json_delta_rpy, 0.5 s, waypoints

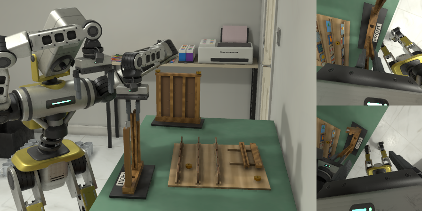R 340 30 370, 0 0 -100, 0 -100 0, 110. L 324 188 244, 2 -2 -100, -68 -74 0, 19. Base. Camera 1604 -609 762, -78 55 -30, 58 81 -1

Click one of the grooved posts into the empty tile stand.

{"right": {"position": {"x": -0.2, "y": 0.3, "z": 0.2}}, "left": {"position": {"x": 1.0, "y": -0.7, "z": -4.1}, "rotation": {"roll": 0.3, "pitch": 0.4, "yaw": 0.0}, "grip": 0.09}}
